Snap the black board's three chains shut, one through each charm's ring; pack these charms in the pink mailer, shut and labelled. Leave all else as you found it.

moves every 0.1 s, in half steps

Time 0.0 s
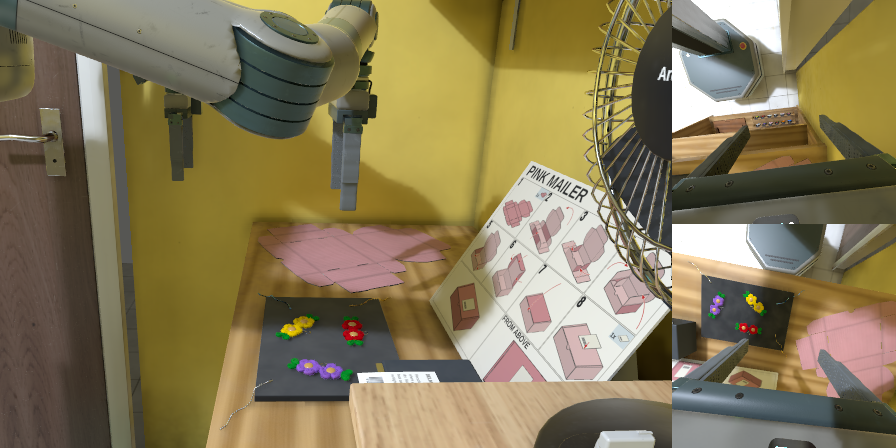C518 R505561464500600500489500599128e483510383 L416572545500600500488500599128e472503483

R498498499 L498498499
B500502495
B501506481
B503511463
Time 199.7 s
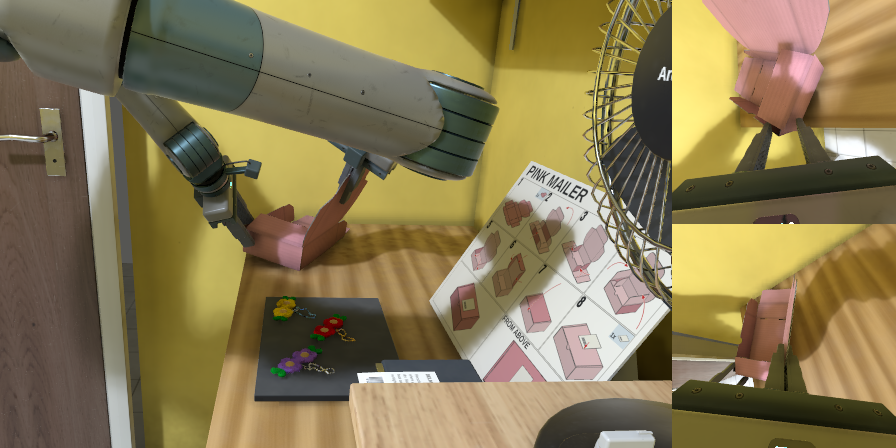C518 R506574513476580555582547467002e527521391 L459595513524574563507564423045e378494495

Re497506505 L520506503476562558500e504482498
L520516498456544546500
L520522498444526531500
L520530491440512522500
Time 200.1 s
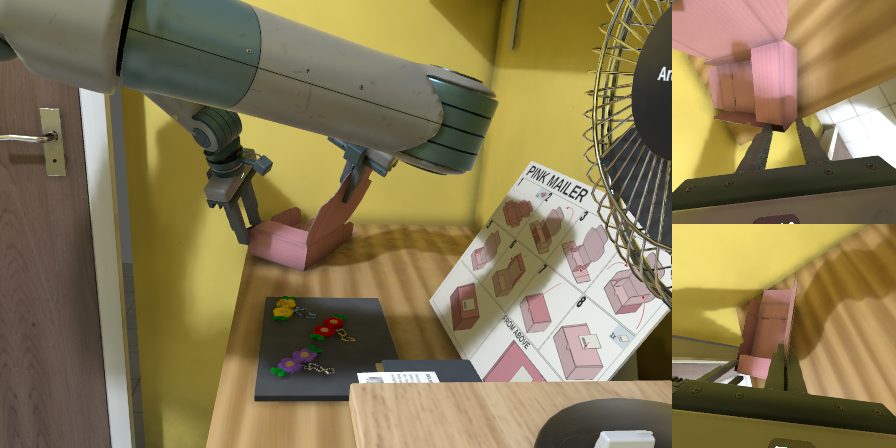C518 R507574513479581554582544465002e528520392 L459596515515587547471549418044e378492495

L517532487447508514500
L517524484463506508500
hold
L516518486
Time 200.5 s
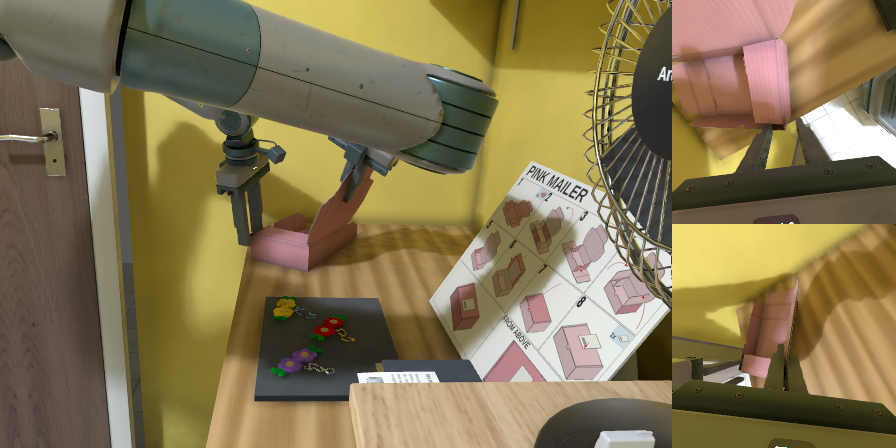C518 R507573513480581555583544465003e528520392 L459598515506597523465523409044e378497495

hold
hold
L506506490
L495492492
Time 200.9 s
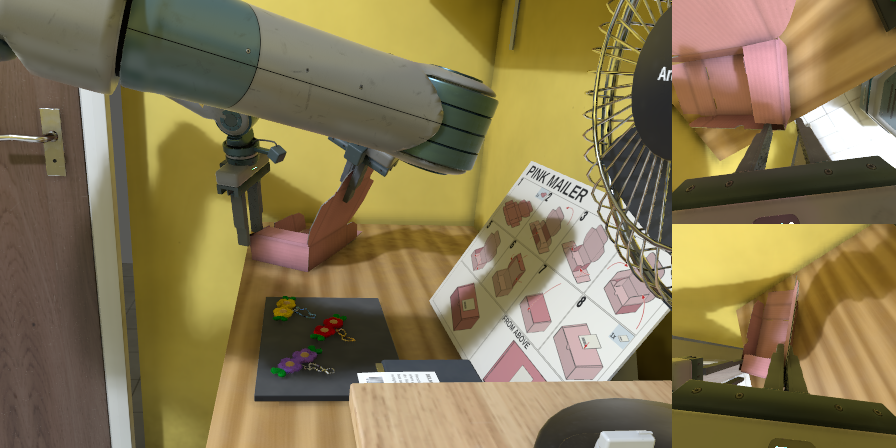C518 R507573513479581555582544465003e528520392 L459598515506597522465523409044e378497495

L489476487
L485460482
L484446476
L483442473
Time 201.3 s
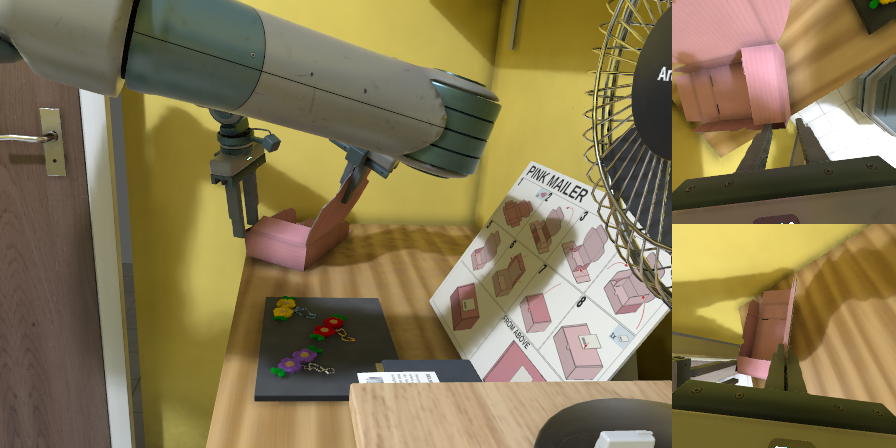C518 R506574513476581554583546467002e528521391 L457592512507598521464522409044e375493498

L482444472
L481448474
L485462482
hold
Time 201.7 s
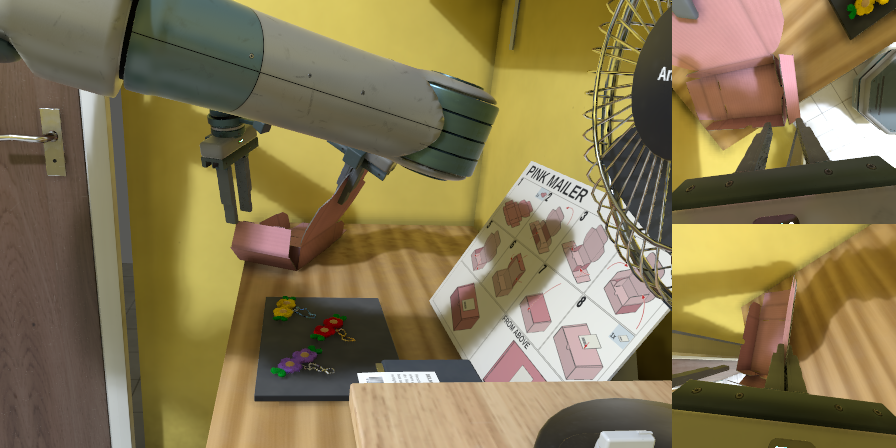C518 R505575513474580554582548468002e527521391 L454585509507598520464521409044e371486499

R497504501
L498498496
hold
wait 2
L480508490496472495500
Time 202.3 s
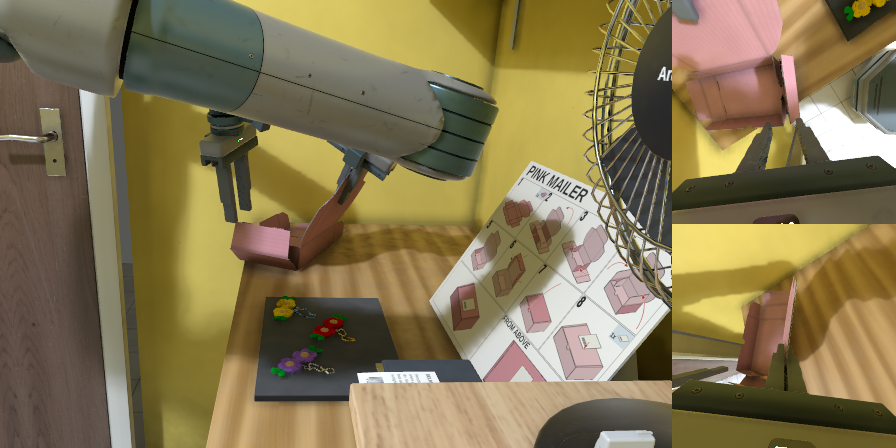C518 R505575513474580554582548468002e527521391 L454584508507598520465521409044e370485499

L465516484492442490500e480502509
L456530480487422487500
L458538481487414487500
L467550478486412489500
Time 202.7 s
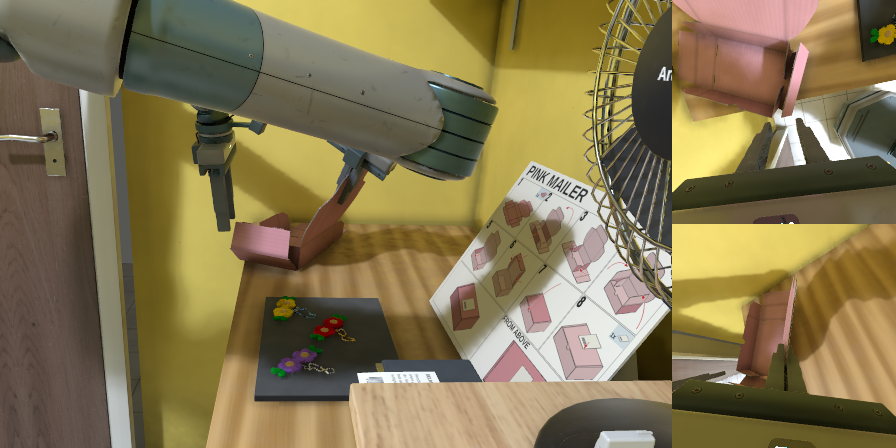C518 R504575513474580554582548468002e527521392 L448590505506599516508515402044e367486501

L474552473487416490500
L484538481492440493500
hold
hold
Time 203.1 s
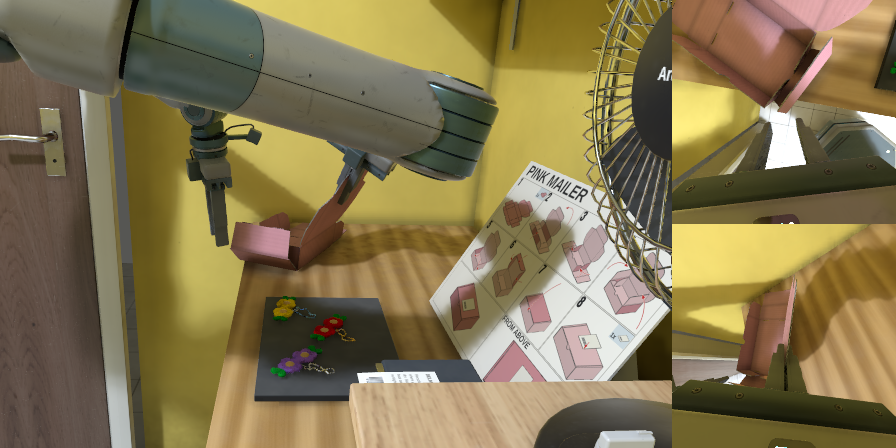C518 R505575513474580554582548468002e527521391 L445596503505599513540510409044e366491502

L497500498
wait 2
R495504501 L498498499
R492504502 L498500499
L500514500
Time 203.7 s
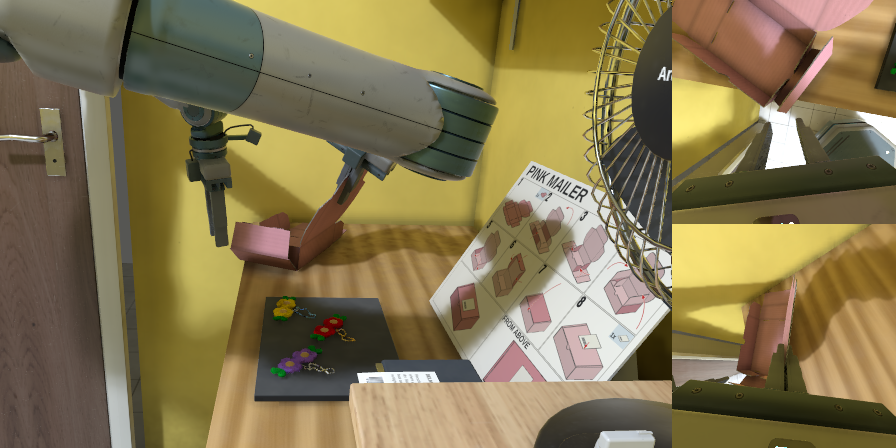C518 R504575513474580554582548468002e527521392 L445596502505599513540510409044e366491502

L501530503
L501542505
L501542510
R497504501 L504522516
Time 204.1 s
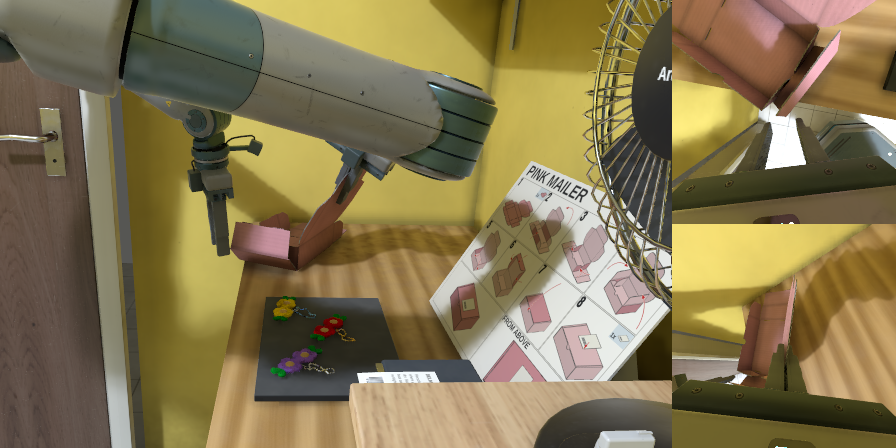C518 R504575513474580554582548468002e527521392 L446601503505599513540510409044e367496501

L508500526
L513484533
L516482535
L523488523
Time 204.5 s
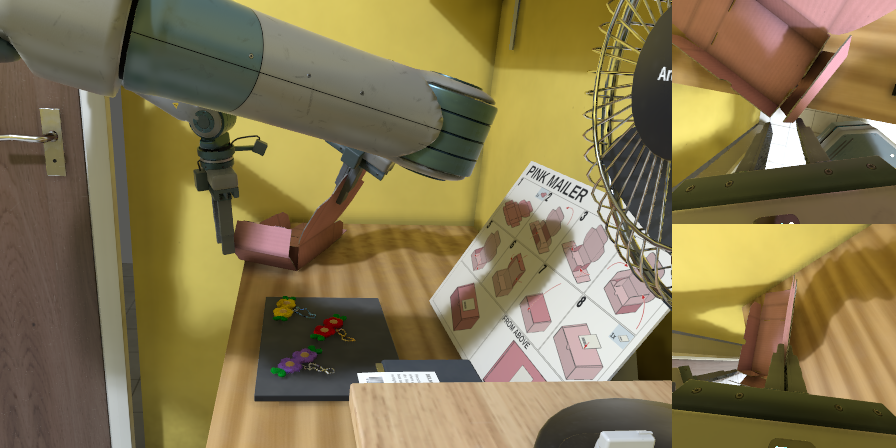C518 R504575514474580554582548468002e527521392 L447601507505599513540510409044e368497501

L532496510
L531500503
L528498508504500498500
L521496515509500496500
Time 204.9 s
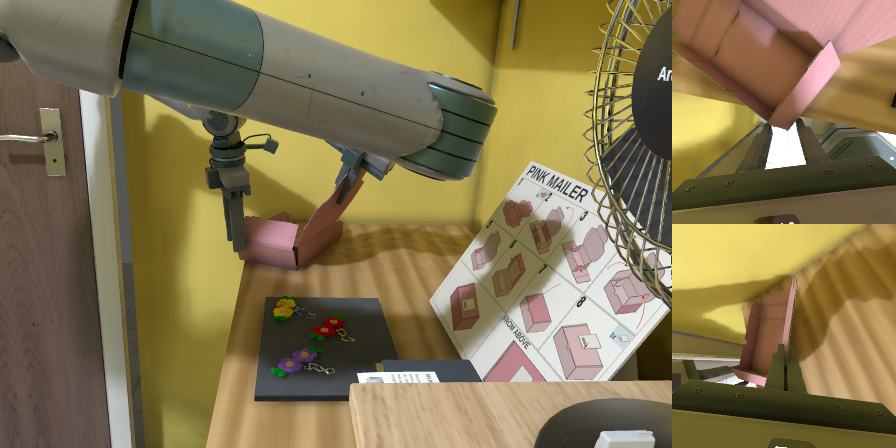C518 R504575514474580554582548468002e527521392 L453601510505599513540510409044e372498499

L514494520516500493500
L507488519531498488500e509468496
L501484510544500482500
L499482502555500479500
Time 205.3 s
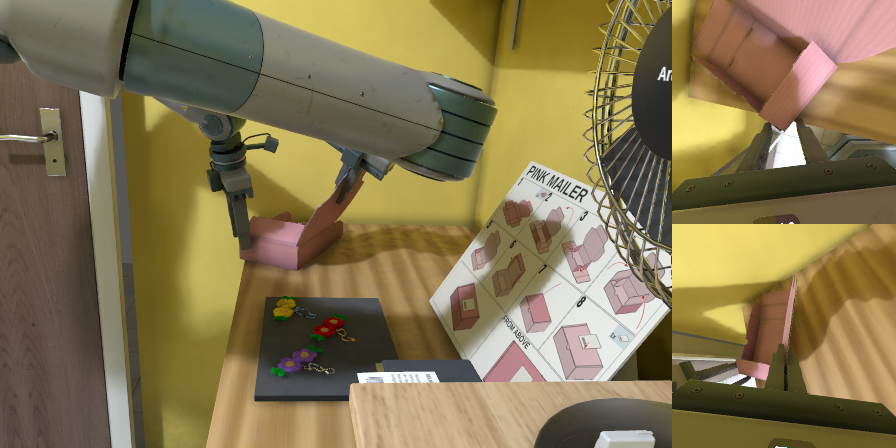C518 R504575514474580554582548468002e527522392 L455600513510595528541522411044e373494498

L497482498558500477500
L498484496558500477500
L498484496554500477500
L500486496539500482500
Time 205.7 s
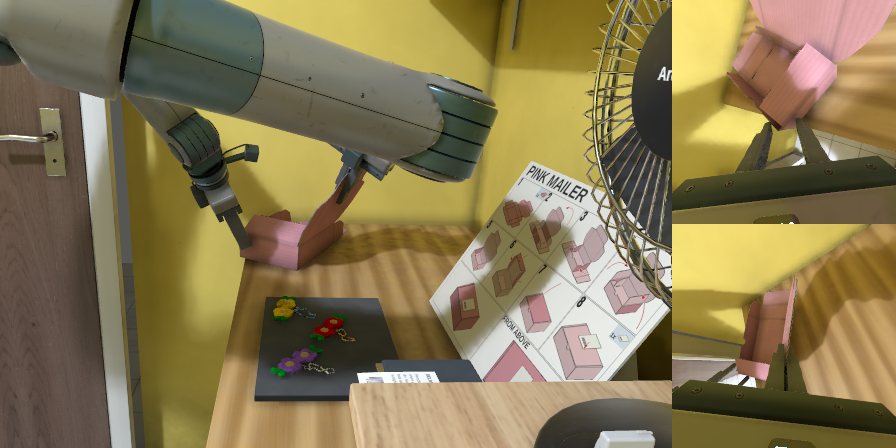C518 R504575514474580555582548468002e527522392 L455597513520581554544542421044e377491496

hold
hold
L498500499503500499500
hold
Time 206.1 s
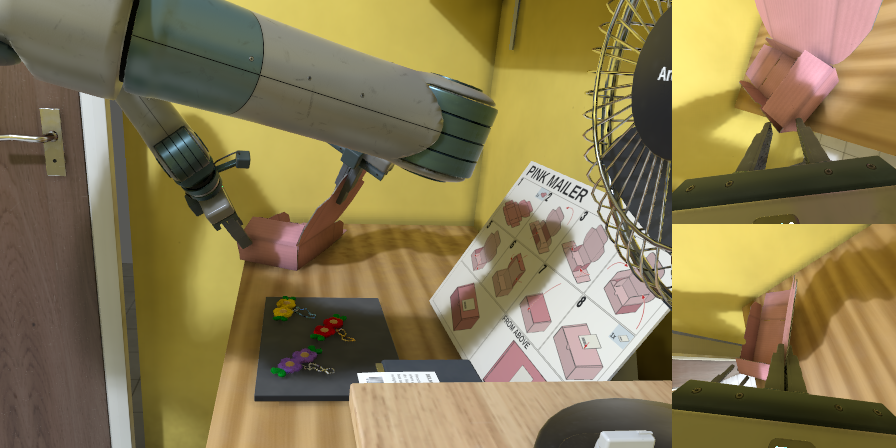C518 R504575514475580554582548468002e527522392 L455596512525572565547549427044e379492495

hold
L497498501
L497498501512504500500e503516499
Re496504502 L498496503532512501500e509542494
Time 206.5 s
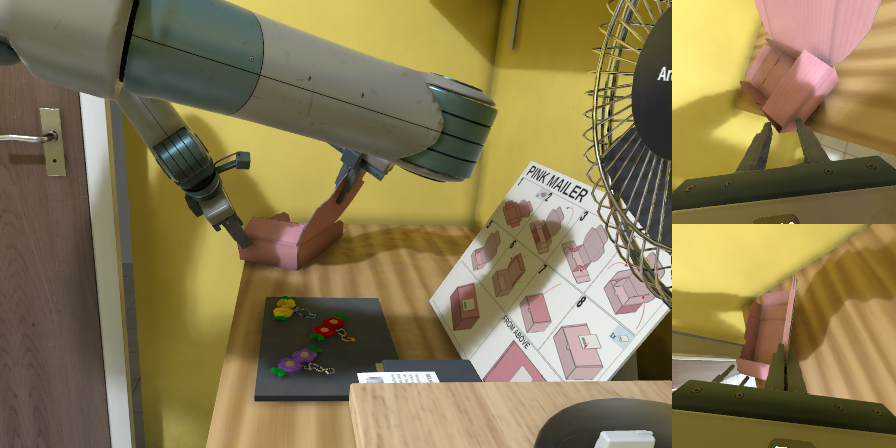C518 R504575514475580554582548468002e527522392 L455596513526571566547550427044e379493495

L501492503545526511500e520544486
L508488502546540533500e521532485
L511486505535550554500e509508494
L514486504521554566500e496492502
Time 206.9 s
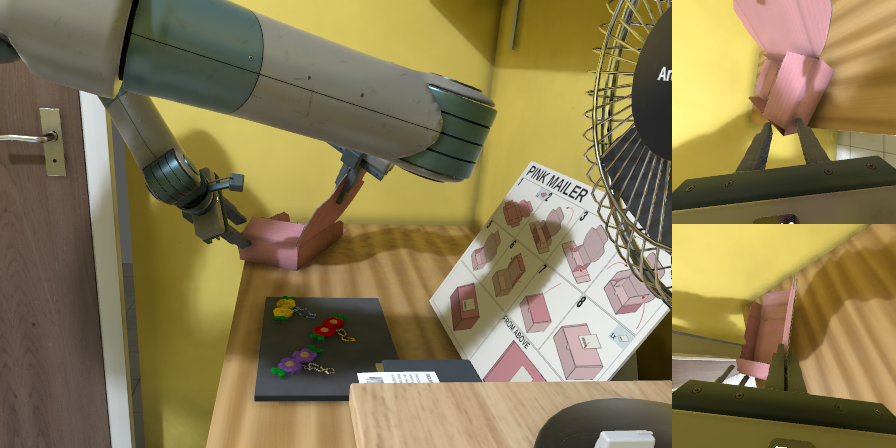C518 R504575514474580555582548468002e527522392 L456595513530558575523572435044e382498493

L512492507502552567500e490476508
Re498504503 L512496507483544560500e484464511
L509502508464532551500e471478520
Re498502503 L506506506451520538500e469490521
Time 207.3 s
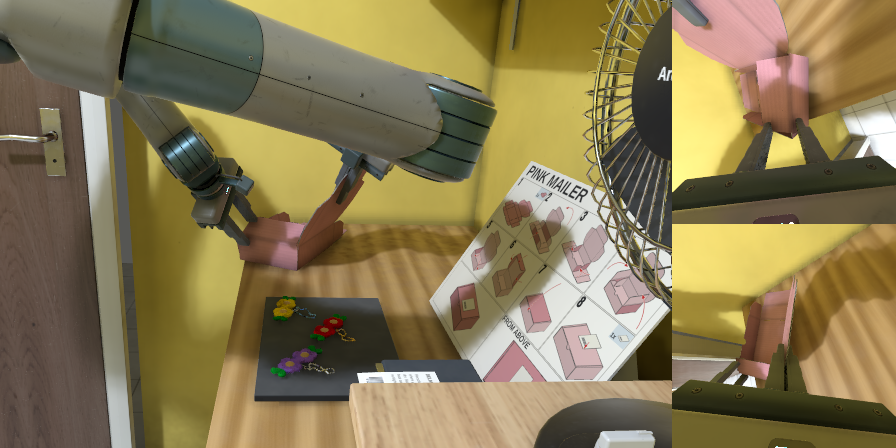C518 R504575514475580555582548468002e527522392 L458595514525572564479569431044e379493495

L502512504444510531500e472504518
L502518501441504525500e488516509
L503522499443502521500
L501528494449502518500
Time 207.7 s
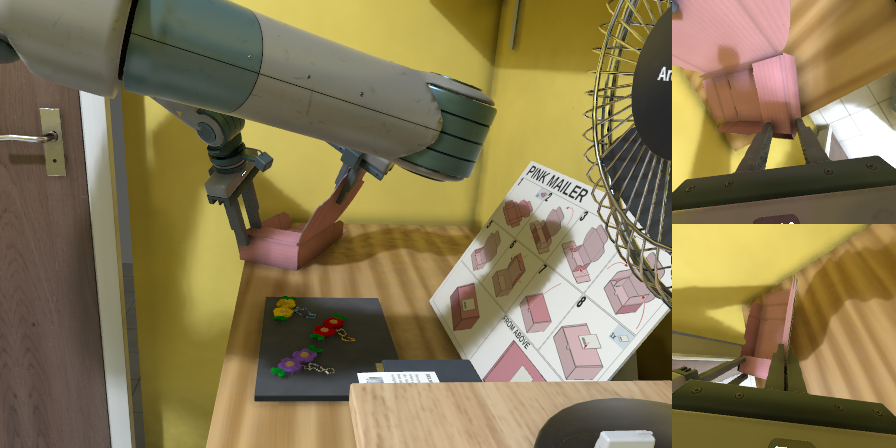C518 R504575514475580554582548468002e527522392 L459597515513592536466538414044e376494497

L500526493462502512500
L498520492477502507500
hold
hold
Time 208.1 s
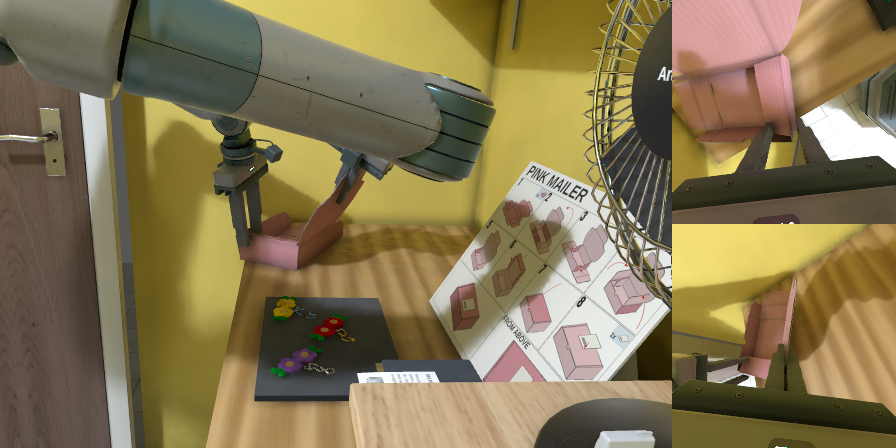C518 R504575514475580554582548468002e527522392 L459599515508598520464522409044e376498497

hold
hold
hold
hold
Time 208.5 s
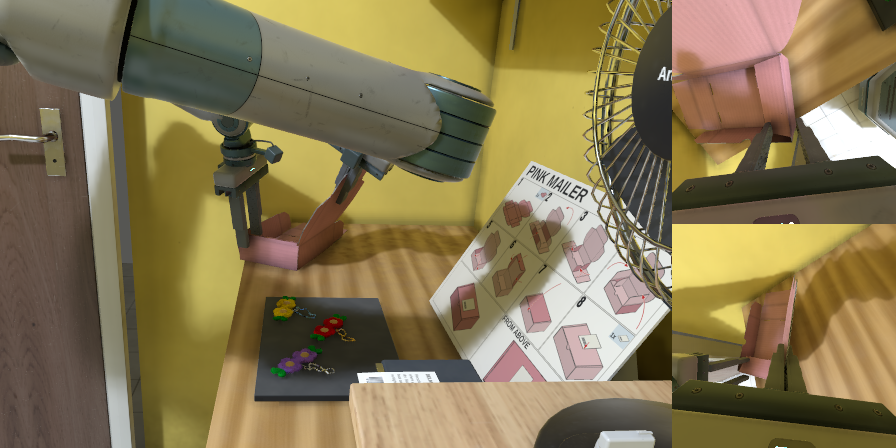C518 R504575514475580554582548468002e527522392 L459599515508598520464522409044e376499496

hold
L498514492
L494518487
L493520481
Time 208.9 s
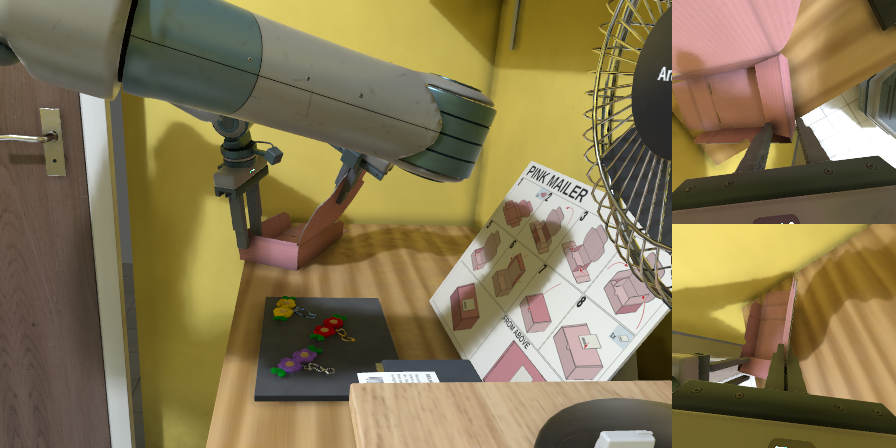C518 R504575514475580554582548468002e527522392 L459600514508598520464522409045e376499496

L490520478
L492518479497500501500
L493516481
hold
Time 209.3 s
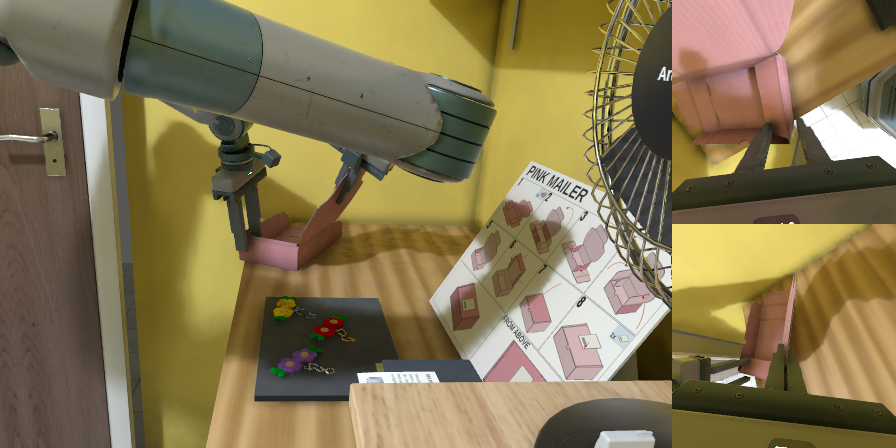C518 R504575513474580554582548469002e527522392 L459601513508597522465523409046e376499497

hold
hold
hold
hold
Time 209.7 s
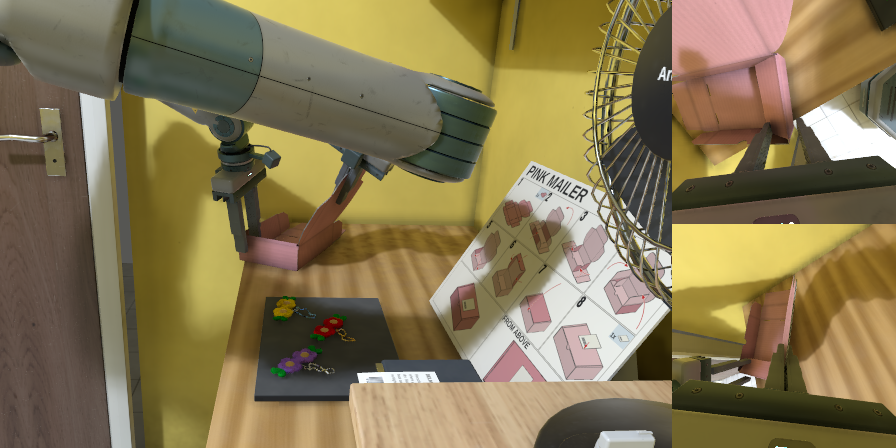C518 R504575514474580554582548469002e527522392 L458601513508597521465523409046e376499497

hold
hold
hold
hold
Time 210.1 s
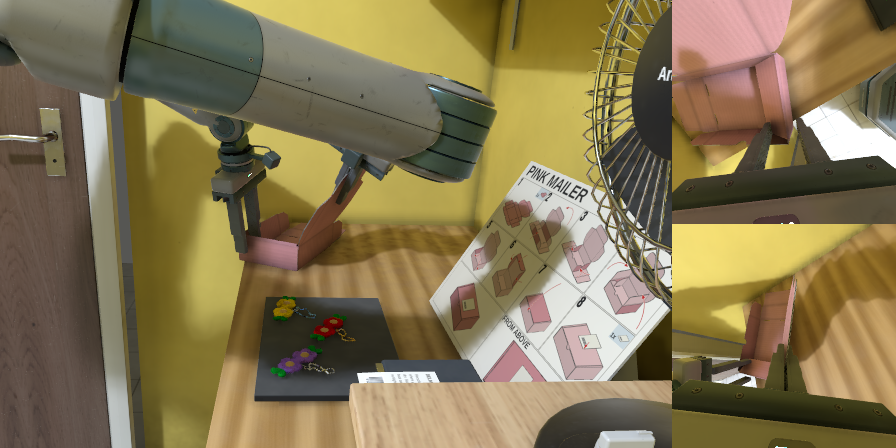C518 R504575514474580554582548469002e527522392 L458602513508597521465523409045e376499497

hold
hold
L491488488
L486468484
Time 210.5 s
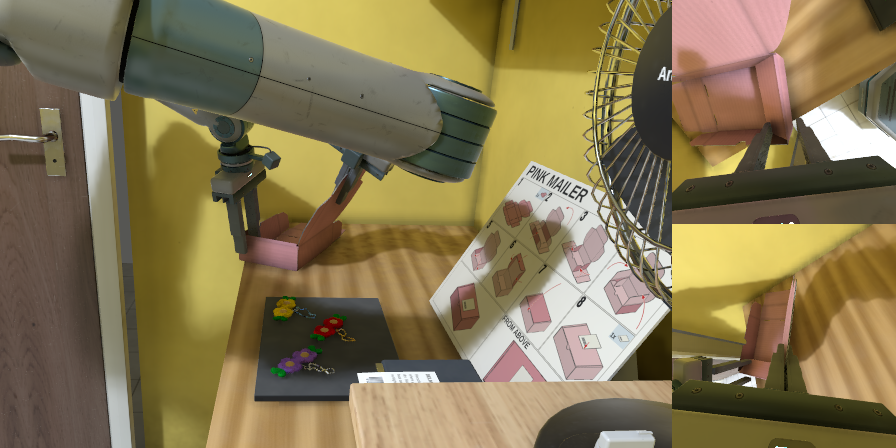C518 R503575513473580554582548469002e527522392 L458601512508598520465522409045e375499497

L479450480
L474442477
L473440474
L475442476
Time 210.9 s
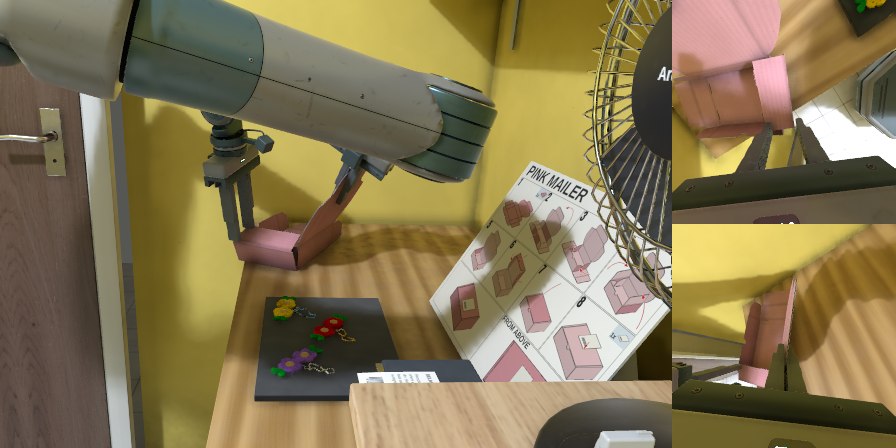C518 R504575513474580554582548469002e527522392 L455593508508598520464521409044e372492499

L483458482
hold
hold
L497498498
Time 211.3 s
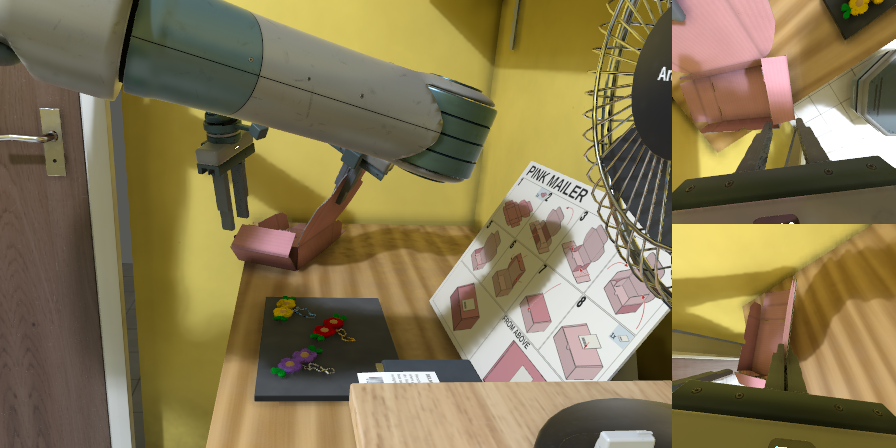C518 R504575513474580554582548469002e527522392 L453588506508598520464521409044e370488500

hold
hold
L484502492496472495500
L472508485492442490500
L465520484488420488500
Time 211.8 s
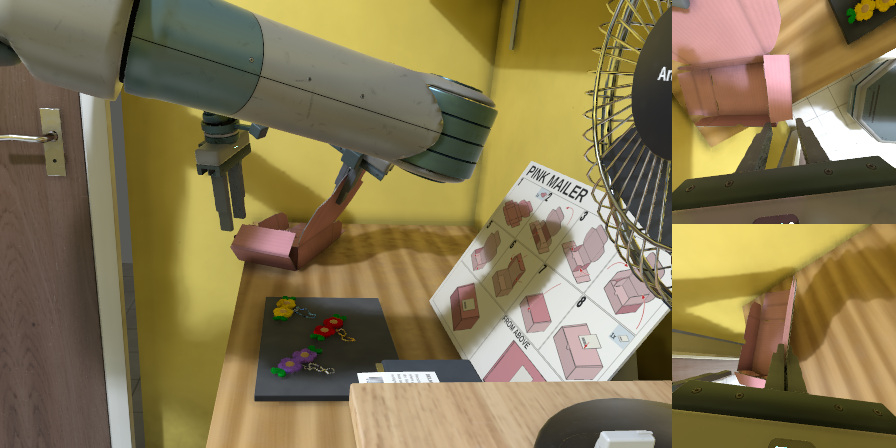C518 R504575513474580554582548469002e527522392 L451588505507598519477520405044e368488501

L467530485487414487500e486518508
L470536484486412489500e489528507
L473536486487416490500e492528505
L481528489491440495500
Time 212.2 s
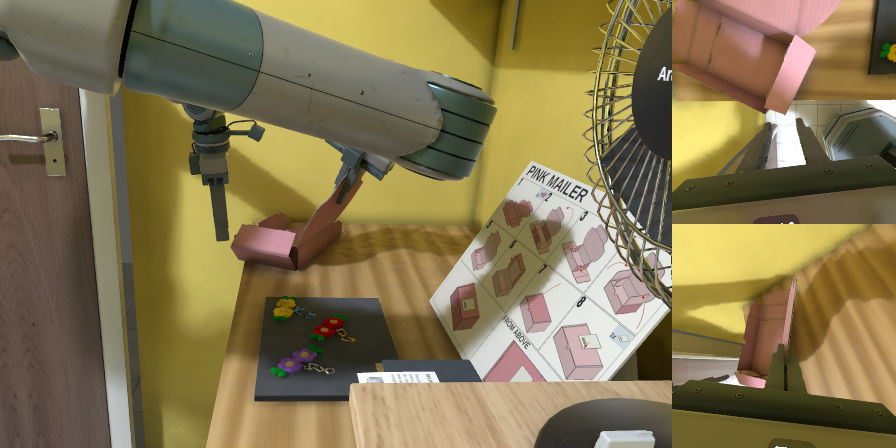C518 R504575513474580554582548469002e527521392 L446594503505599514527512405044e365491502

hold
L495504497498488499500
hold
hold
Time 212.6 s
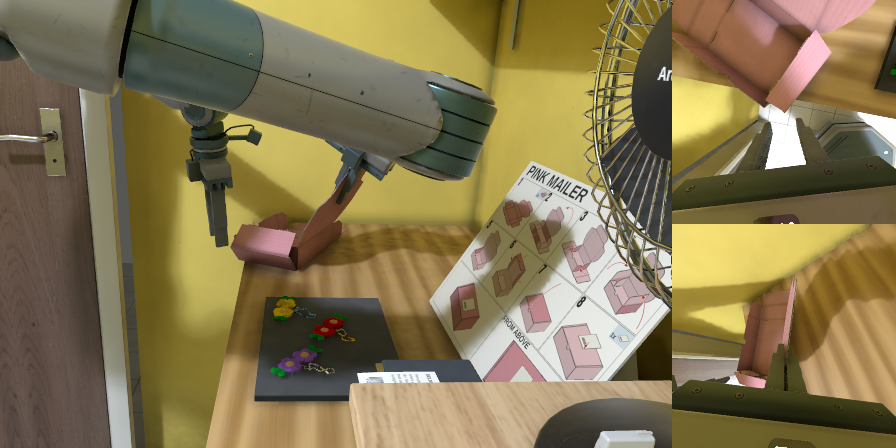C518 R504575513474580554582548469002e527521392 L445596502505599513541510409044e365493502

L498498499
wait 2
L499506502
L500520504
L501532505
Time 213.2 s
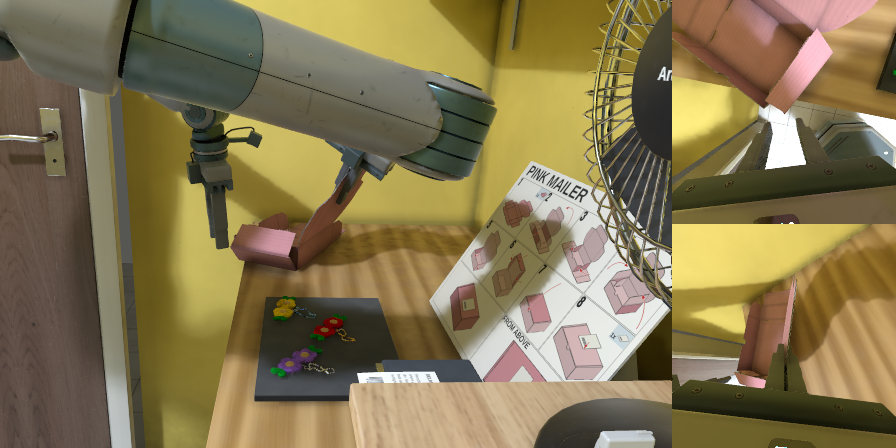C518 R504575513474580554582548469002e527521392 L445598503505599513541510409044e365494502

L500540507
L503530514
L506510525
L512492531
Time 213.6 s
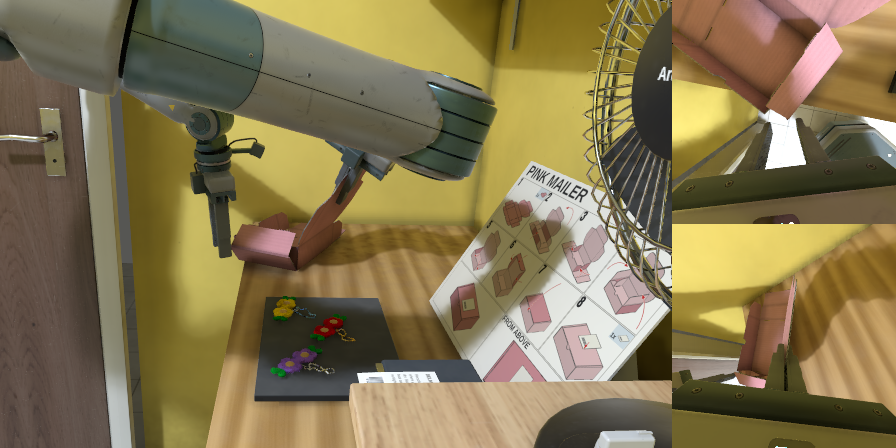C518 R504575513474580554582548469002e527521392 L447602505505599513541510409044e367498501

L519486535
L527490526
L535494512
L534498506503502499500
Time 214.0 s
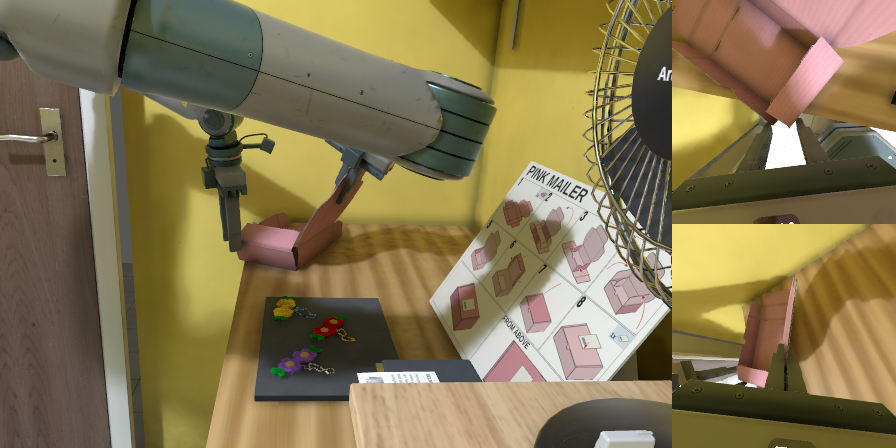C518 R504575514474580554582548468002e527521392 L451601509504599513541510409044e370499500

L528498512507500497500
L517496518513500494500
L509490520528500489500
L502486515543500484500
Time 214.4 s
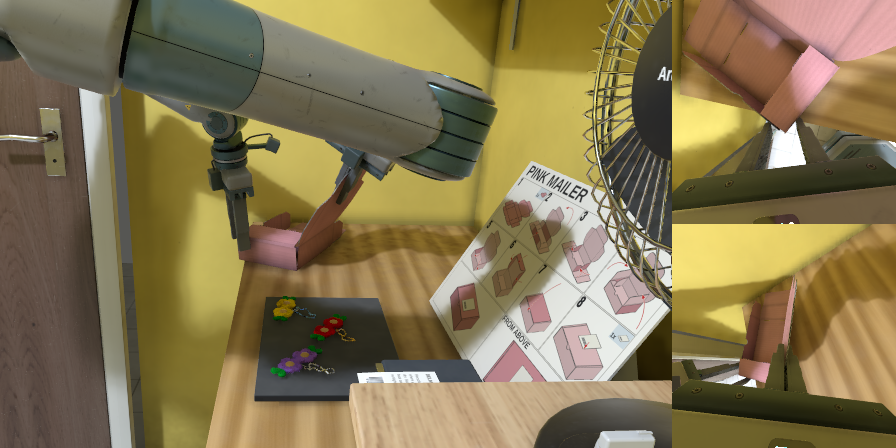C518 R504575514474580554582548468002e527521392 L455600512508597523541517411044e372498499

L500482507555500479500
L497480501561500476500
L498482496562500475500
L502482497558514486500
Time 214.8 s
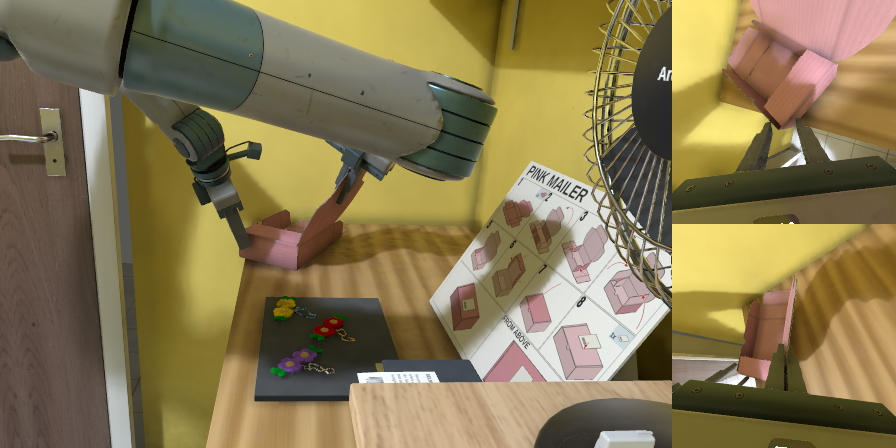C518 R504575514474580554582548468002e527521392 L454598512520582554545541421044e374493498

L507482500547534507500e537498478
L511482505537554532500e523494486
L513484506525566551500e511496493
L514490508512570561500e509480494
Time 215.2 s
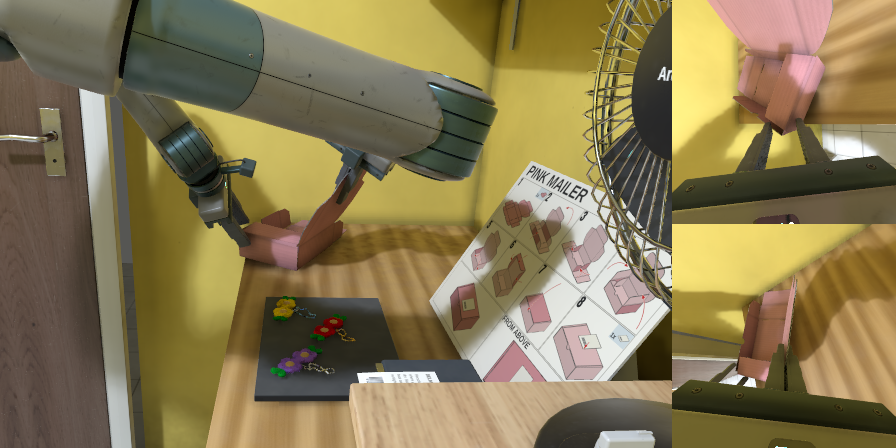C518 R504575514474580554582548468002e527521392 L456595513525573563517561423044e378492495

L514496508495570562500
L513500506488556551500
hold
L503500499494514513500
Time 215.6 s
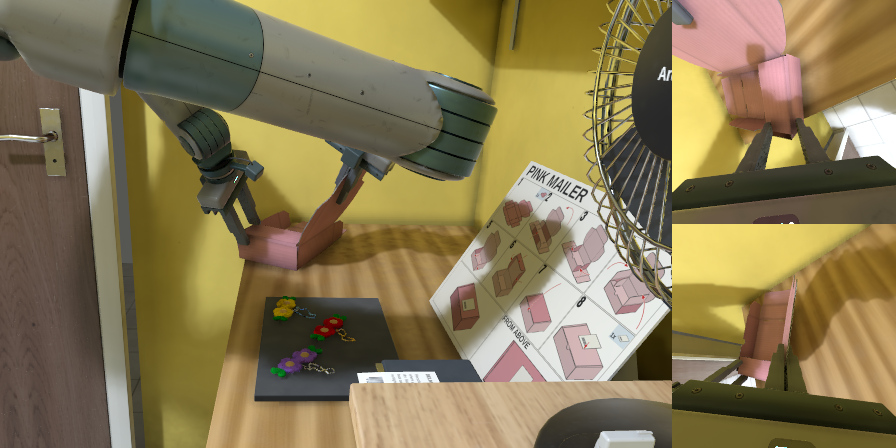C518 R504575514475580554582548468002e527521392 L459595514520582553471557423044e380487494

hold
hold
hold
L485498502504502498500e484512511
